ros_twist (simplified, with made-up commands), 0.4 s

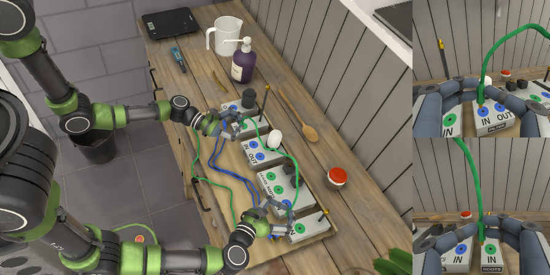R 643 -240 189, 100 2 -8, 2 -100 8, 8, tips 0 -14 129, 12 10 131, -12 12 131. L 643 107 191, 97 -24 -8, -25 -96 -11, 8, tips 0 13 129, 12 -12 131, -12 -13 131. Base. Camera 259 -512 1099, 21 54 -81, 94 -35 2

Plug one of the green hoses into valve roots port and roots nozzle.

right_twist: {linear: {x: 0.065, y: -0.024, z: -0.001}, angular: {x: 0.02, y: -0.01, z: 0.01}}
right_gripper: {position: 0.000}
right_thumb: {thumb_x: 0.000, thumb_y: 0.000, thumb_z: 0.000}
right_index: {index_x: 0.000, index_y: 0.000, index_z: 0.000}
right_middle: {middle_x: 0.000, middle_y: 0.000, middle_z: 0.000}
left_twist: {linear: {x: 0.064, y: -0.236, z: 0.000}, angular: {x: -0.02, y: -0.01, z: -0.01}}
left_gripper: {position: 0.000}
left_thumb: {thumb_x: 0.000, thumb_y: 0.000, thumb_z: 0.000}
left_index: {index_x: 0.000, index_y: 0.000, index_z: 0.000}
left_middle: {middle_x: 0.000, middle_y: 0.000, middle_z: 0.000}
cmd_vel: {linear: {x: 0.000, y: 0.000}, angular: {z: 0.000}}
